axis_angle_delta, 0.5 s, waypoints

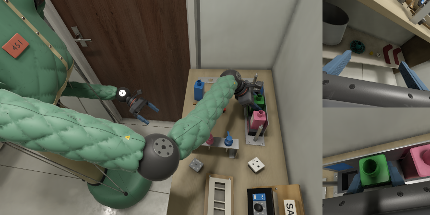R 930 101 889, 66 -6 -75, -10 -99 0, 45. L 397 130 756, 79 -43 -44, -31 -89 33, 110. Base. Camera 666 -476 1693, -19 57 -80, 98 9 -17

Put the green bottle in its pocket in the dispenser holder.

right position: -0.2 0.0 0.1; rotation: 0.40 0.90 -0.16 0.3; gripper: 6.2
left position: 0.0 0.0 0.0; rotation: 1.00 0.03 0.01 0.1
